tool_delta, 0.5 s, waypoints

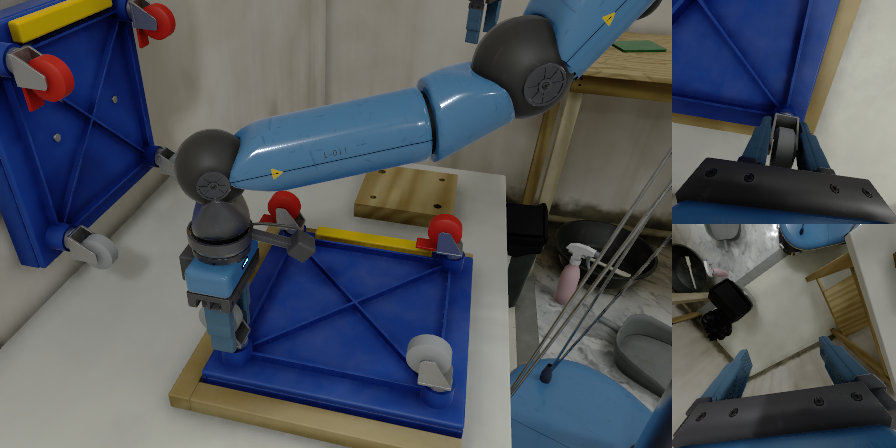R 339 355 1285, 0 100 0, -56 0 -83, 94. L -118 492 482, -1 100 0, -22 0 -97, 35. Base. Camera 580, 1 57 82, 100 -2 0

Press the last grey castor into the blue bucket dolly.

R500500500 L501499496500501500523 B500500500
